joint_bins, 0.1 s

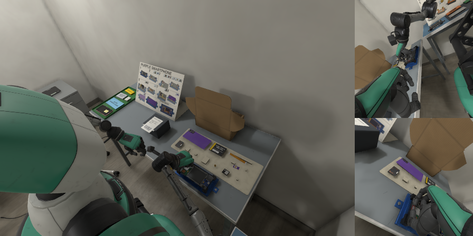R joints 37 19 -69 116 0 -94 69, 387 41 30, 2 1 -100, 100 3 2, 3, tips 18 33 106, 19 59 108, 7 43 67, -10 41 59, -21 41 53. L joints 28 110 -63 141 128 -15 -70, 272 233 72, 6 -12 -99, -48 87 -13, 8, tips 17 -31 106, 18 -63 107, 6 -44 74, -10 -40 66, -21 -39 60. Torso joints 270. Base. Camera 124 -321 760, 45 58 -67, 70 -70 -14

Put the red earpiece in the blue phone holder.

128 128 128 128 128 128 128 0 128 128 128 128 128 128 128 128 128 128 128 128 128 128 128 128 128 128 128 128 128 128 22 128 128 128 128 128 128 128 128 128 128 128 128 128 128 128 128 128 128 128
